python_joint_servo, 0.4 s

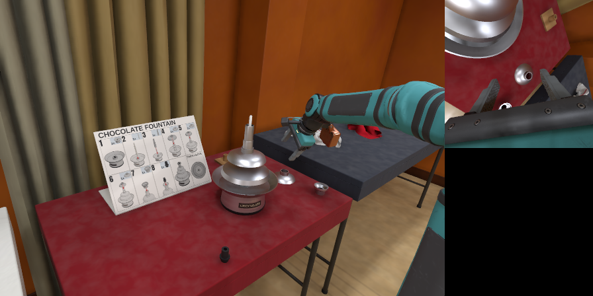R joints 19 -6 112 16 44 70, 677 -169 217, 54 1 -84, 83 -15 53, 76. Camera -94 521 637, 81 -43 -40, -44 -89 5
arm.servo_j([0.336, -0.105, 1.958, 0.282, 0.765, 1.229])
arm.gripper.move(0.076)

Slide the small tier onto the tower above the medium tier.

arm.servo_j([0.355, -0.040, 1.941, 0.226, 0.722, 0.881])
